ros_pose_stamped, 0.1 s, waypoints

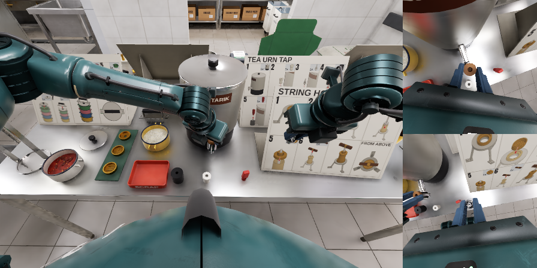R 392 -232 241, 38 0 -92, -1 -100 0, 16. L 453 -33 155, 35 -23 -91, -53 -85 1, 28. Base. Head 0 48. Camera 108 0 560, 67 0 -74, 0 -100 0
right_pose: {position: {x: 0.3915, y: -0.2321, z: 0.2412}, orientation: {x: -0.981, y: 0.004, z: -0.195, w: 0.000}}
right_gripper: {position: 0.0156}
left_pose: {position: {x: 0.4526, y: -0.0325, z: 0.1554}, orientation: {x: 0.940, y: -0.267, z: 0.203, w: 0.062}}
left_gripper: {position: 0.0275}
base: {forward: 0.0000, left: 0.0000, turn_left: 0.000}
head: {pan: 0.000, tilt: 0.838}

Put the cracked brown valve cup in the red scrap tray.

right_pose: {position: {x: 0.3918, y: -0.2322, z: 0.2413}, orientation: {x: -0.981, y: 0.004, z: -0.194, w: 0.001}}
right_gripper: {position: 0.0094}
left_pose: {position: {x: 0.4525, y: -0.0299, z: 0.1889}, orientation: {x: 0.941, y: -0.263, z: 0.202, w: 0.061}}
left_gripper: {position: 0.0237}
base: {forward: -0.0005, left: 0.0007, turn_left: 0.000}
head: {pan: 0.002, tilt: 0.822}
